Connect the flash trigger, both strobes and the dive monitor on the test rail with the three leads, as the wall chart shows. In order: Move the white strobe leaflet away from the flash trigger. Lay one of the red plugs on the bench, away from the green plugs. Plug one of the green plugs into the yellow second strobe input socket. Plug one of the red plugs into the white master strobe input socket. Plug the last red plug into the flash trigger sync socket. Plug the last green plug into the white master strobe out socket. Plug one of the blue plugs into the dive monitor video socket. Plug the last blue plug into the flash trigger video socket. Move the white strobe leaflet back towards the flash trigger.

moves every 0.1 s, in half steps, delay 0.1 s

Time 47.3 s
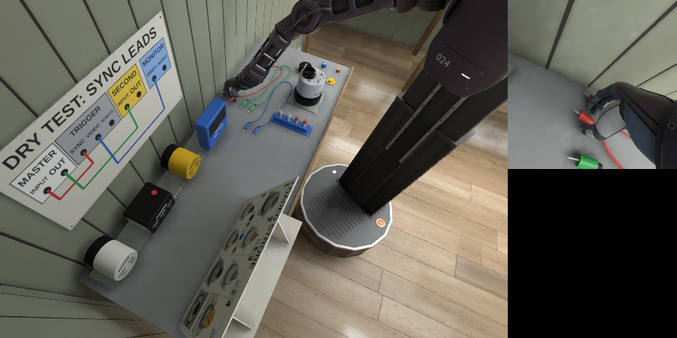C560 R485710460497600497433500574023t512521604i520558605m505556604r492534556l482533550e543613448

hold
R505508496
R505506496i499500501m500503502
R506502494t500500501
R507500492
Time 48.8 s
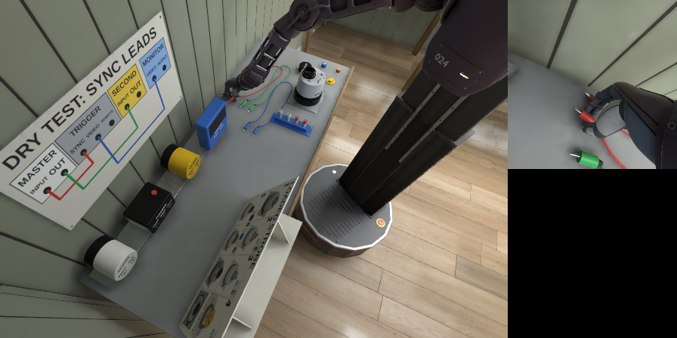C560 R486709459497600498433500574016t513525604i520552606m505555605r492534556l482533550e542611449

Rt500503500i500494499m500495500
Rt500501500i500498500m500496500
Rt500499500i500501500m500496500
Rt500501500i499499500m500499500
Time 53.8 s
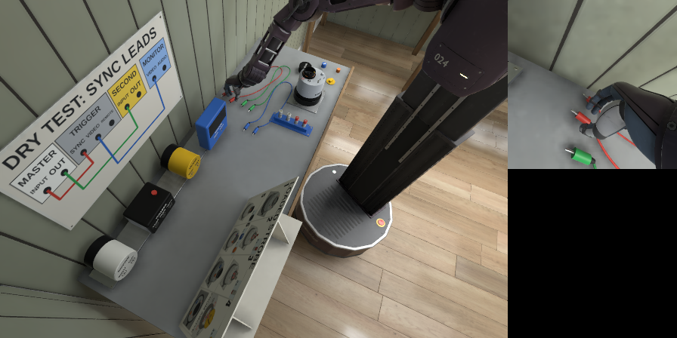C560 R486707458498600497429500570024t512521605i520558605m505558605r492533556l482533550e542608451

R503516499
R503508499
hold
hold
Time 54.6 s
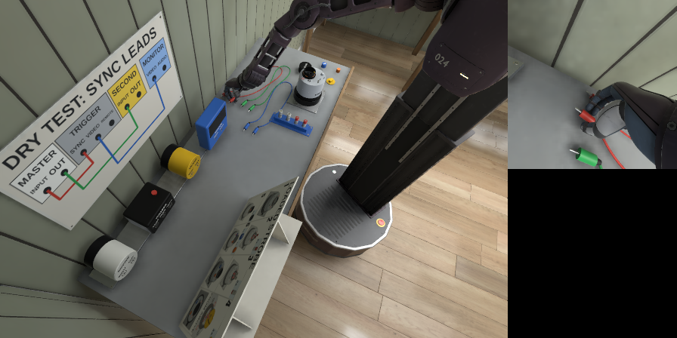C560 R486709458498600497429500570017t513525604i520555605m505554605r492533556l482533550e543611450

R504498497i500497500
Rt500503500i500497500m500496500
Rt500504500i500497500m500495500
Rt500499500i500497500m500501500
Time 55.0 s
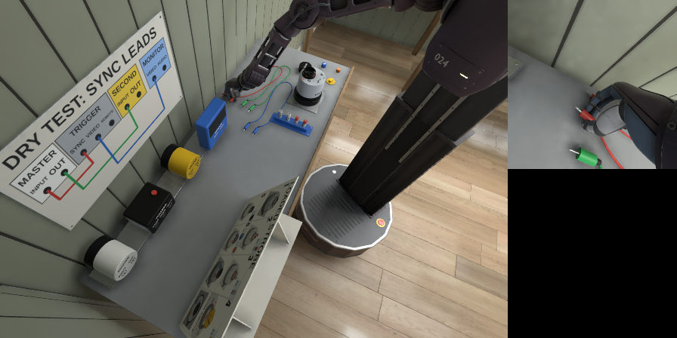C560 R486709458498600498429500570011t513528604i520552605m506551605r492533556l482533550e543611450

Ri500496501m500501500
Rt500502499i500501500m500498499
Rt501511497i499498499m499494498r500500499l500500499
Rt502519494i498495497m499491497r500500497l500500498
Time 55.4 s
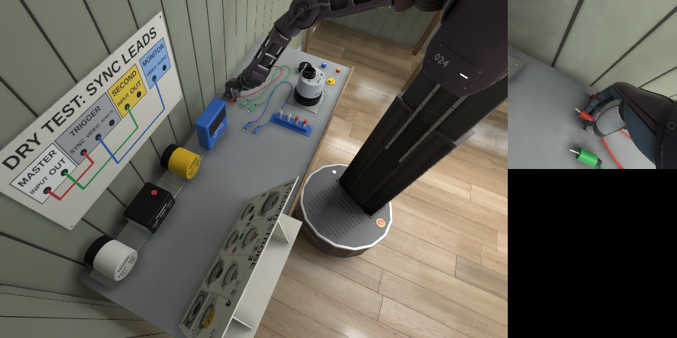C560 R486709458498600497429500570011t513527604i520551605m506550605r492533556l482533550e543610450

Rt502522492i498491497m499490496
Rt502520492l501500498
Ri499490496m500490495r500500498l501500498
Rt501519492r500500498
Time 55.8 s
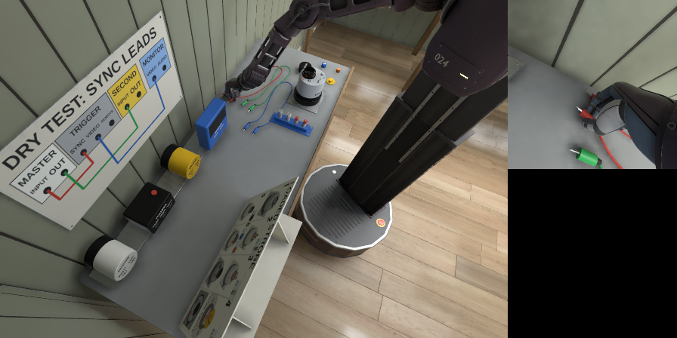C560 R486709458498600497429500570007t513530604i519551605m505550605r492533553l483533548e543610450

R503498499r500500498l500500498
R503488499
R503474499i498491497r500500498l500500498
R503452499
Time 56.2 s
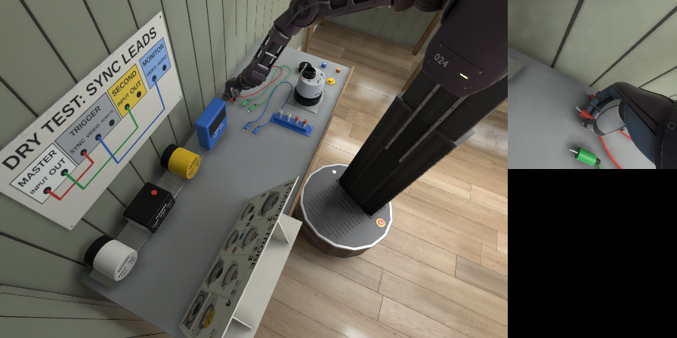C560 R486708458498600497429500570007t513530604i520550605m506549605r492533551l482533546e542610451

R505434498
R514422492r500501498l500501499e498430549
R527424480
R549446461
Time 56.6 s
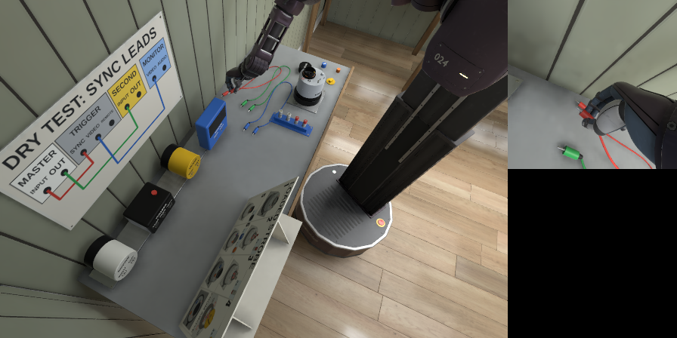C560 R488694457497600498429500570007t513530604i519550605m506549605r492534549l482533544e541597460

R569472442
R576488428500498500500
R575496422500494500500m499489495r499501499l500501499
R566506418501488498500
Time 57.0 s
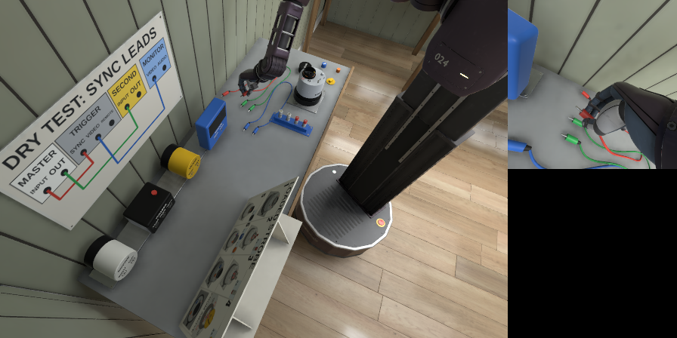C560 R502688445497600498428499570007t513530604i519550605m506549605r492534548l482534544e543592465

R555512412501484498500e481518460
R541522404498476499500e478526445
R529528402500470500500i499492497m498489495r500501500e479528438
R521532400500466500500
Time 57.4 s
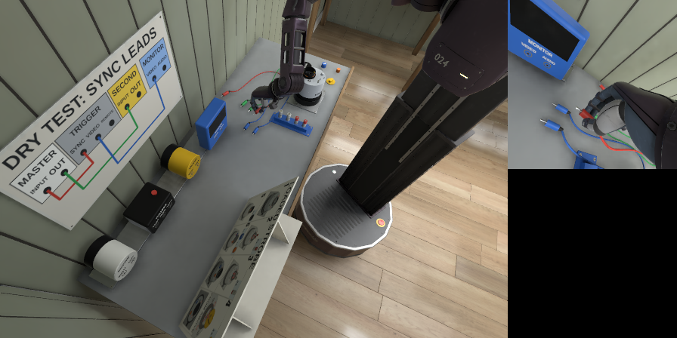C560 R512691425497600497419500558007t513530604i519550605m507549605r491535547l482535543e539595457

R517536400498466499500
R508536406498472499500
R501536416500480500500
R491536429500488500500
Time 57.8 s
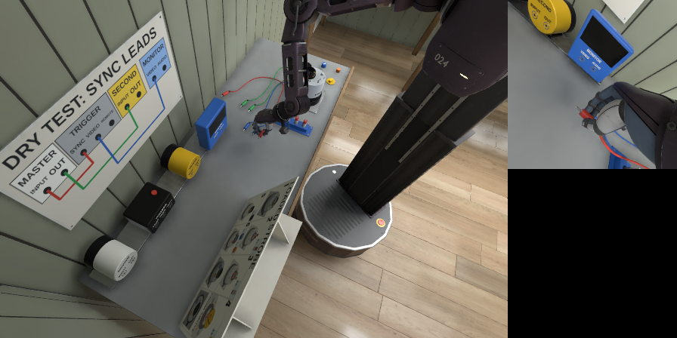C560 R515700403499600497407500537007t513530604i520550605m505549605r491536547l482535543e537605439

R485536439
R484530450
R486524458
R489518466
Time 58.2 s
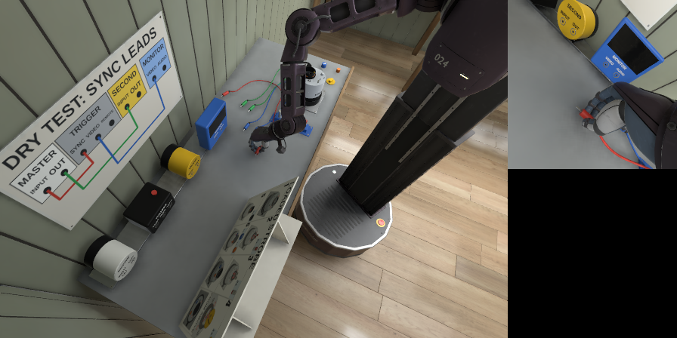C560 R512707393499600497407500535007t513530604i520550605m505549605r491536547l482535543e538610429

R490512472
R495506484t501519493
hold
hold
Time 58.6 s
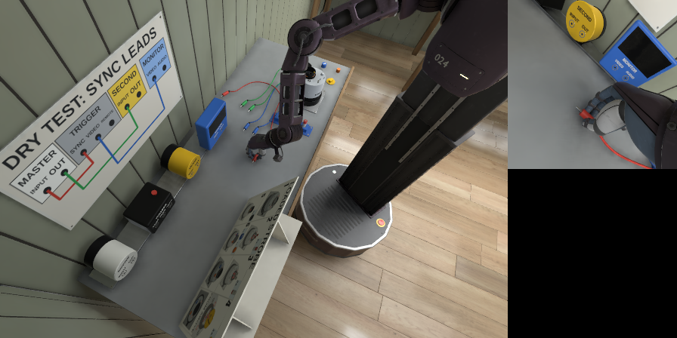C560 R510709388499600497407500536007t513530604i520550605m505549605r491536547l482535543e539613423

hold
hold
Rt500515495i499494498m499492496
Rt500505499i500498500m500497499
Rt500499500i500501500m500501500
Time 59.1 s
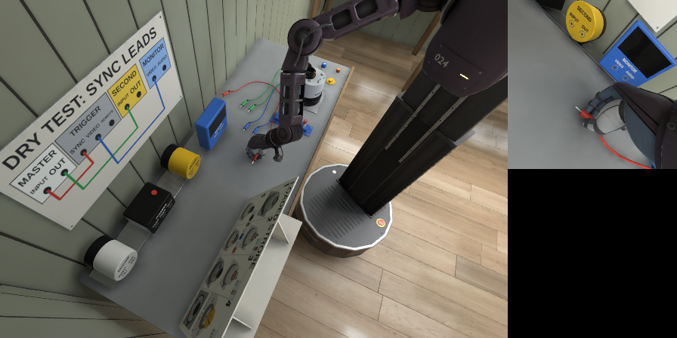C560 R510709388499600496407500536007t513529605i520550605m505549605r491536547l482535543e539613423

Rt500497500i500503500m500503500
Rt500496500i500505500m500505500
Rt500492499i500508500m500508500r500500503l500500502
Rt500494499i500504500m500506500r500499503l500499503
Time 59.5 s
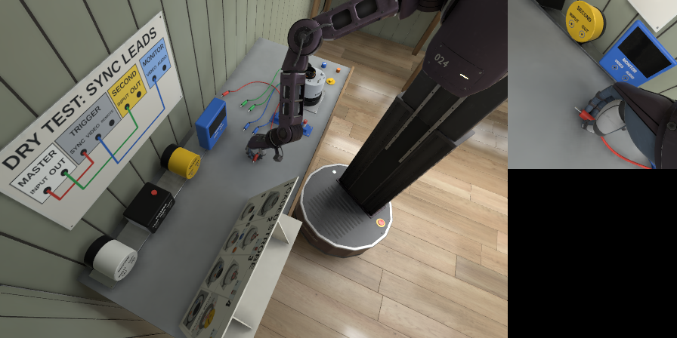C560 R510709388499600496407500536014t512526605i520553605m505552605r491536547l482535543e539613423

Rt500497500m500503500r500500504l500498505
Rr500499504l500499503
Rr500500503l500500503
hold
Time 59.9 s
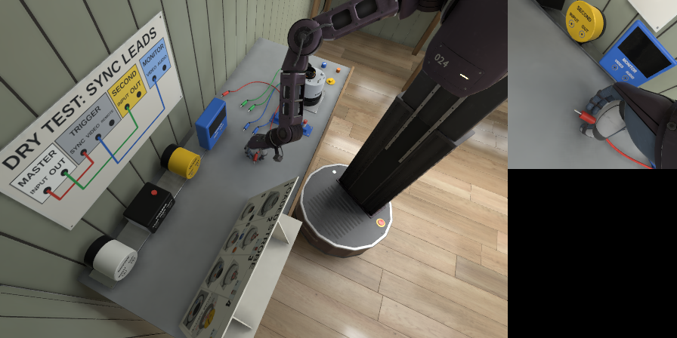C560 R510709388499600496407500536024t512521605i520557605m505558605r492535552l482533547e539613423

Rr500500502
Rl501500501
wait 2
R503474499r500499501
R502448501l500499501
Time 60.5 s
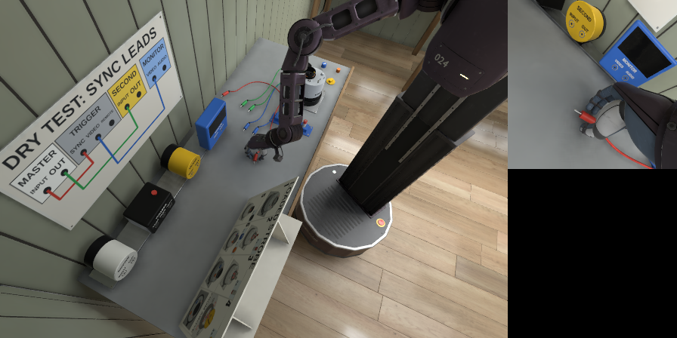C560 R510709388499600496407500535024t512521605i520557605m505558605r492535555l482533549e539613423

R500426504
R501420514500502500500
R499436543500506500500
R499460572502510501500
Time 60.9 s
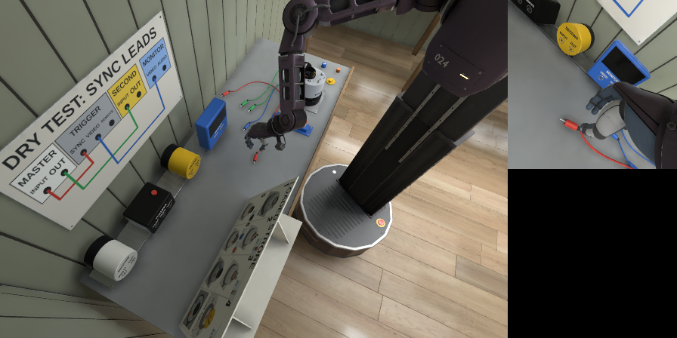C560 R510694390499600496407500536024t512521605i520557605m505558605r492534556l482532550e535604430

R497476592502512501500e503470570
R497484601500512500500e509470576
R497484601500512500500
R496484603500512500500
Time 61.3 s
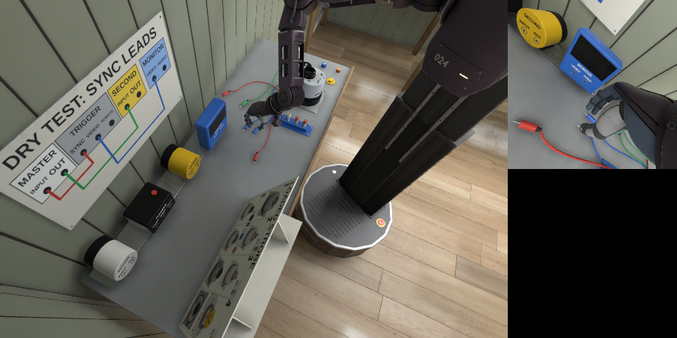C560 R509689410498600497410500544024t512521605i520557605m505558605r492534556l482532550e535597445

R497486601500512500500
R497486601500512500500
R497486601500512500500
R497486601500514500500
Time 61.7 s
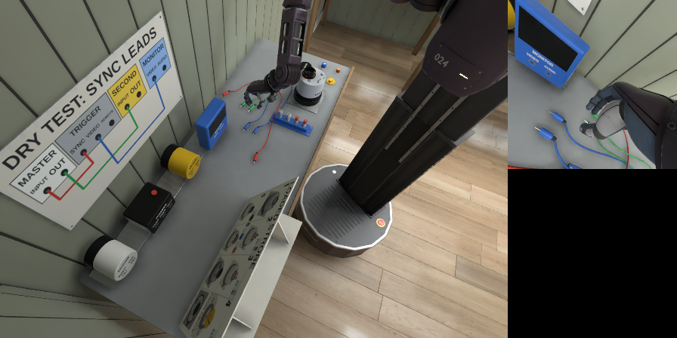C560 R507686432498600497415500552024t512521605i520557605m505558605r492534556l482532550e541592462

R496488598502514501500
R494494590502510501500
R492510573501508498500
R490526552
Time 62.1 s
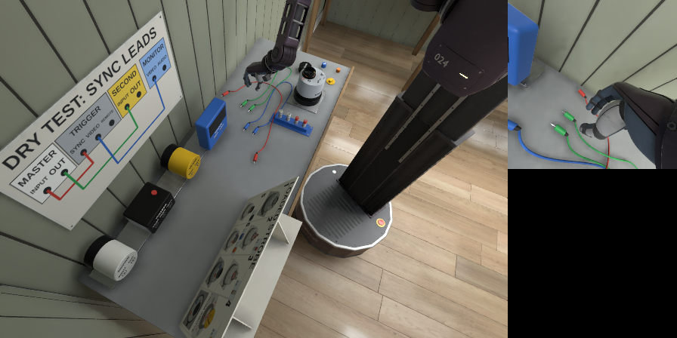C560 R506684453498600497419500559024t512521605i520557605m505558605r492534556l482532550e548587474

R490534531502502501500
R491534516
R494524506
R498514504
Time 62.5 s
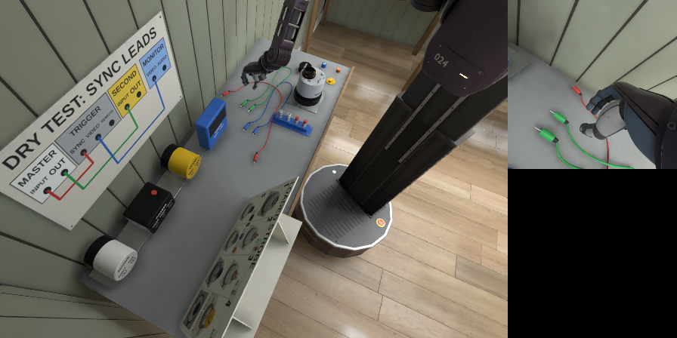C560 R504691459498600498420500561024t512521605i520557605m505558605r492534556l482532550e548590473

R502506501
hold
hold
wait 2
R495514493
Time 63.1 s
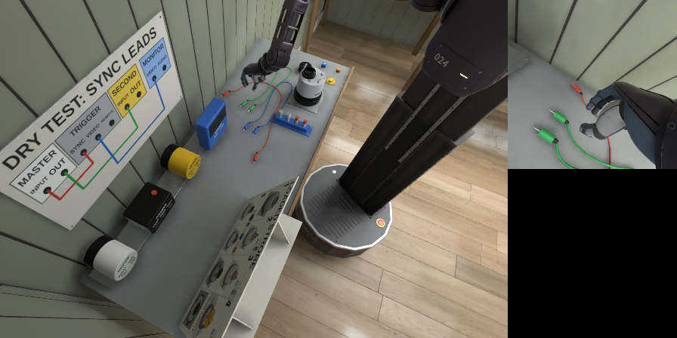C560 R503693460498600498420499561024t512521605i520557605m505558605r492534556l482532550e547591472

R488530484
R484542475
R481548472
R486546476500500500500
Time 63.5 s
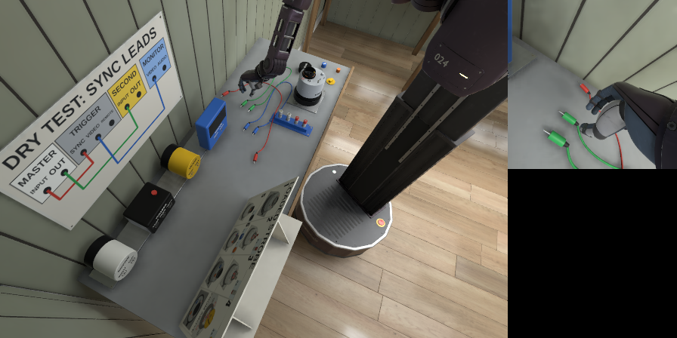C560 R501700456498600498420500561024t512521605i520557605m505558605r492534556l482532550e545596466

R493536484
R497524494
R499516497
R501514498
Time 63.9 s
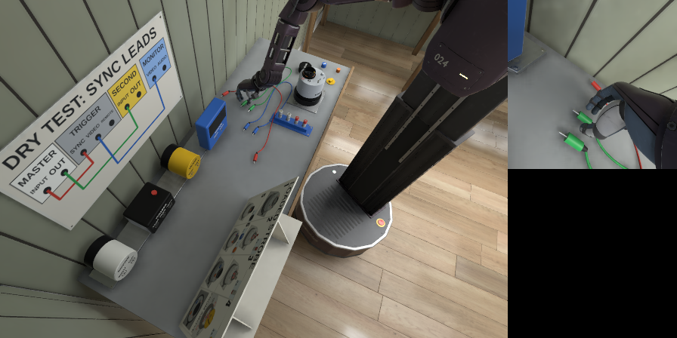C560 R498707454498600497420500561024t512521605i520557605m505558605r492534556l482532550e543603459

R501514498
R503508499
R502502501
hold
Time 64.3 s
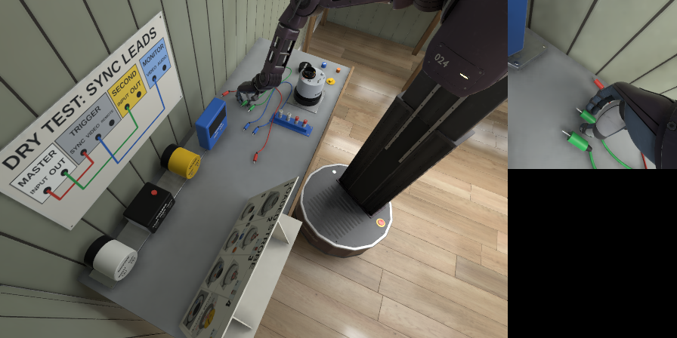C560 R499709454498600497420500561023t513521605i520557605m505557605r492534556l482532550e543605457

hold
R503500499t500506499i500496500m500495500
hold
Rt500506500i500496500m500495500
R501498498i500496500m500495500
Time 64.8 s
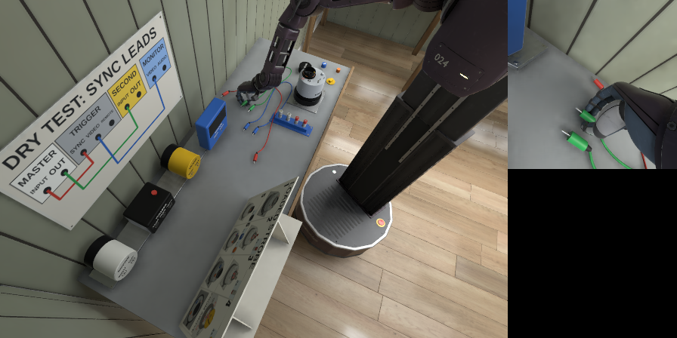C560 R498709454498600498420500561015t513526604i520554605m505554605r492534556l482532550e543606457

Rt500503500i500496500m500495500
Rt500504500i500496500m500495500
Rt500500499i500496500m500500499
Rt500504499i500499500m500498499
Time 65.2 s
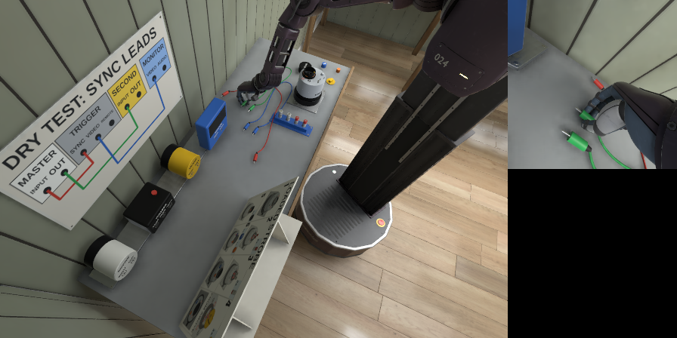C560 R498709454498600498420500561010t513527605i520550605m505550606r492534556l482532550e543605457

Rt501513496i499496498m500495497r500500498l500501498
Rt502520493i499493497m499491496l501500498
Rt502521492i498491497m499490496r500500497l501500498
Ri498490496l501500498
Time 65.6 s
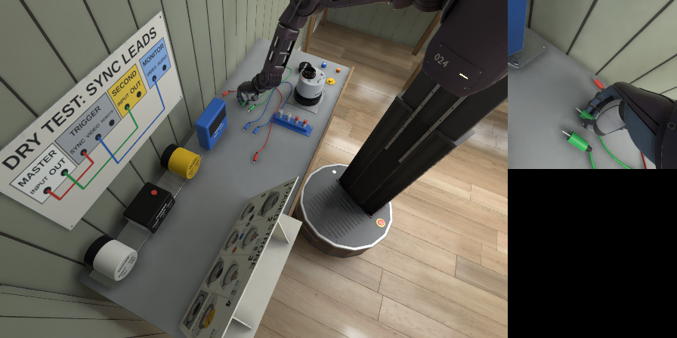C560 R498709454498600498420500561008t513529604i520550605m505550605r492534554l482533549e543605457

Rr500500498
Rm500490495r500500498l500500498
Rr500500498l500500498
hold
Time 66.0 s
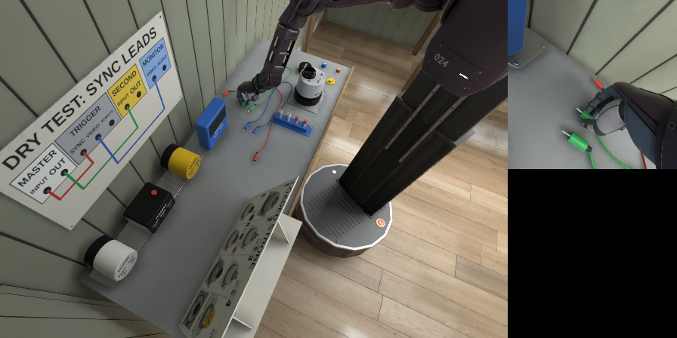C560 R498709454498600498420500561007t513529604i519550605m505549605r492533551l482533546e543605457

Ri499491497r500500498l500501498
R503490499
R503476499
R502456501r500501498l500501499
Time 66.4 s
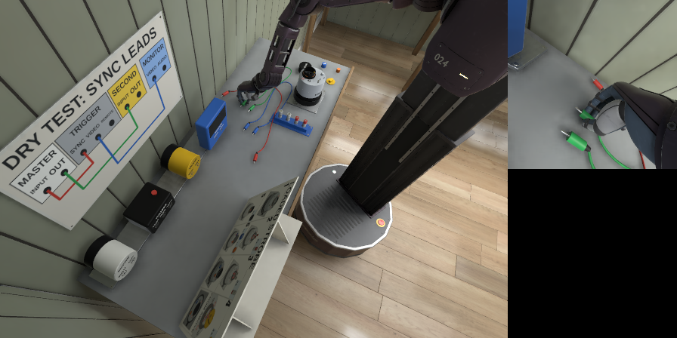C560 R499708454498600498420500561007t513529604i519550605m505549605r492533549l482534544e543605458

R503438499
R506428497496504498500
R508428490494508499500
R511448481488516498500
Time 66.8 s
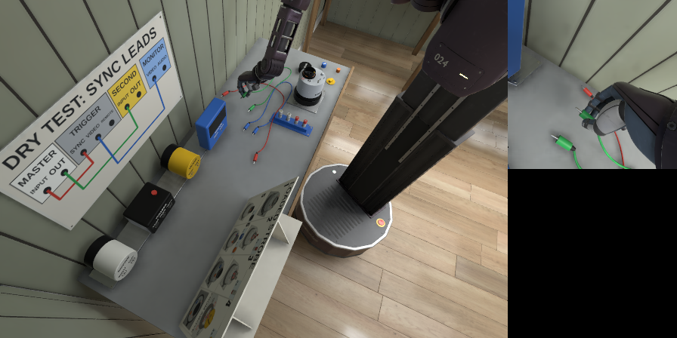C560 R499695453498600496422501562007t513529604i519550605m505549605r492534548l482535543e544596465

R514474471484524496500r500501499l500501499
R516488468482530495500
R515490465481532494500
R517492466480532496500
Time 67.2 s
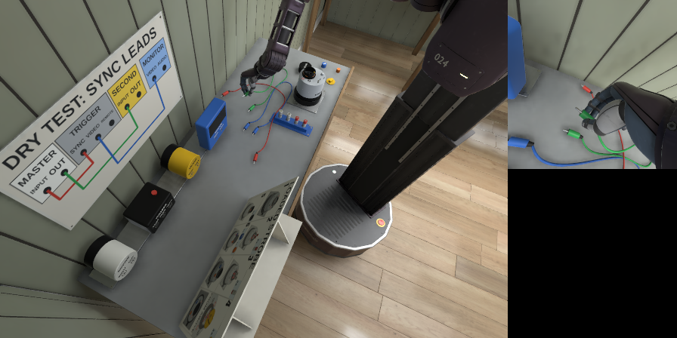C560 R502689447499599485435511575007t513529604i519550605m505549605r492535547l482536543e545591469

R518492464480530496500
R518492464481530494500
R518492464481530494500
R518492464480530496500e496494495
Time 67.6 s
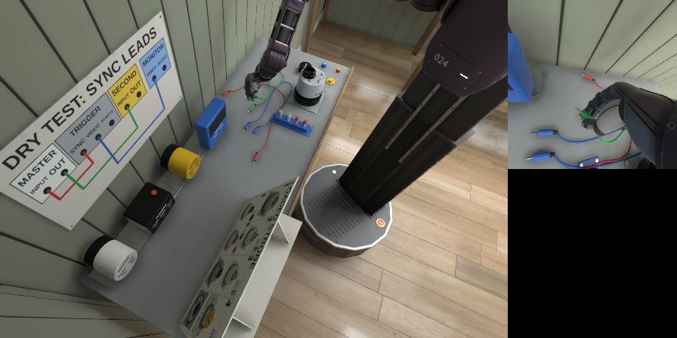C560 R505687439498595470454525585007t513529604i519550605m505549605r492535547l482536542e545590469

R517492466480530496500
R517492466481530494500
R519492465481532494500
R519492465480532496500
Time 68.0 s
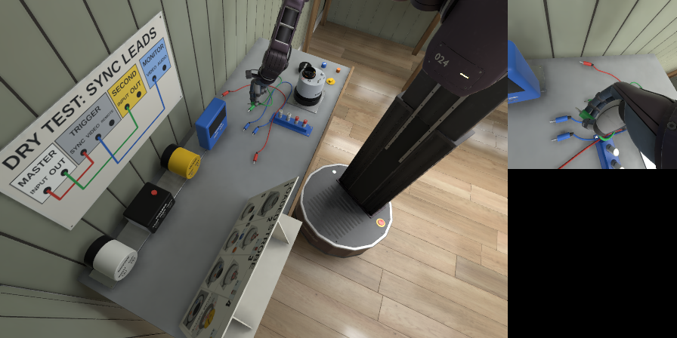C560 R509686432493590457475540588007t513529604i519550605m505549605r492535547l482536542e544590468

R519492465480530496500
R519492465481530494500
R518492464481530494500
R518494464481530494500
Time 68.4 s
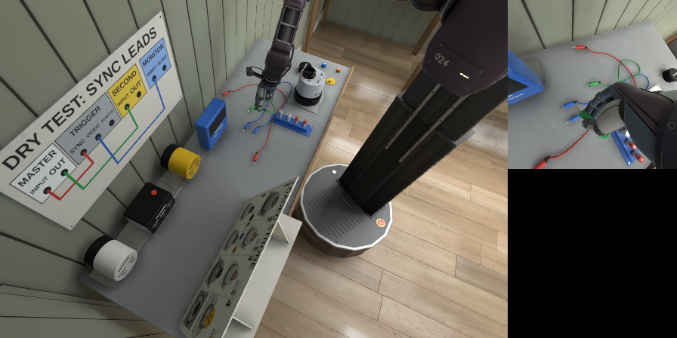C560 R512684424485584447498553585007t513529604i519550605m505549605r492535547l482536542e545590469

R518494464480530496500
R520492463480530496500
R519492465481530494500
R516494470484526496500
